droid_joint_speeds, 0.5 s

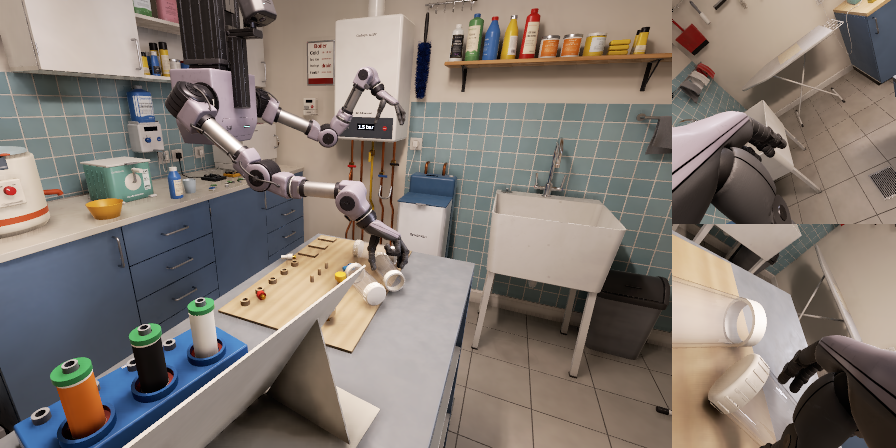R joints 45 0 44 4 -49 -37, 730 -274 52, 16 -29 -94, 87 49 0, 66, tips 15 6 125, 24 87 126, 5 87 125, -11 40 66, -27 37 59. L joints 57 26 95 27 -115 2, 592 425 424, 0 0 -100, -100 0 0, 96, tips 15 12 123, 26 -105 124, 5 -106 125, -16 -106 122, -40 -102 103. Torso joints 795. Base. Camera 864 -1191 496, -29 90 -33, 95 31 1

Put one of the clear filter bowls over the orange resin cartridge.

[0.00, 0.00, -0.03, 0.00, 0.04, 0.00, 0.45, 0.000, 0.002, 0.000, -0.001, -0.012, 0.000, 0.000, -0.016, 0.000, 0.000, 0.000, 0.000, 0.000, 0.000, 0.000, 0.00, 0.00, 0.00, 0.00, 0.00, 0.00, 0.00, 0.000, 0.000, 0.000, 0.000, 0.000, 0.000, 0.000, 0.000, 0.000, 0.000, 0.000, 0.000, 0.000, 0.000, 0.000, 0.000, 0.000, 0.000, 0.000]
